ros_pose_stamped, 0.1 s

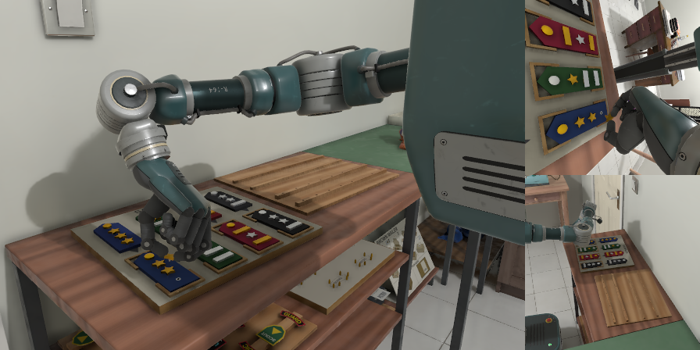R 398 169 901, -6 37 -93, -75 -63 -21, 2, tips 18 33 107, 19 56 109, 7 44 67, -10 41 60, -22 41 55. Base. Camera -37 399 1175, 70 -65 -30, -68 -73 -1
pose: {position: {x: 0.3984, y: 0.1689, z: 0.9007}, orientation: {x: -0.895, y: 0.401, z: 0.104, w: 0.162}}
gripper: {position: 0.0017}
thumb: {thumb_x: 0.0176, thumb_y: 0.0332, thumb_z: 0.1070}
index: {index_x: 0.0189, index_y: 0.0561, index_z: 0.1086}
middle: {middle_x: 0.0066, middle_y: 0.0435, middle_z: 0.0675}
ring: {ring_x: -0.0096, ring_y: 0.0409, ring_z: 0.0602}
little: {little_x: -0.0216, little_y: 0.0407, little_z: 0.0546}
base: {forward: 0.0000, left: 0.0000, turn_left: 0.000}

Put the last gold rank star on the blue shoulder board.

pose: {position: {x: 0.3977, y: 0.1668, z: 0.9010}, orientation: {x: -0.930, y: 0.331, z: 0.094, w: 0.128}}
gripper: {position: 0.0000}
thumb: {thumb_x: 0.0178, thumb_y: 0.0354, thumb_z: 0.1055}
index: {index_x: 0.0195, index_y: 0.0523, index_z: 0.1069}
middle: {middle_x: 0.0065, middle_y: 0.0435, middle_z: 0.0674}
ring: {ring_x: -0.0097, ring_y: 0.0411, ring_z: 0.0601}
little: {little_x: -0.0211, little_y: 0.0399, little_z: 0.0552}
base: {forward: 0.0000, left: 0.0000, turn_left: 0.001}
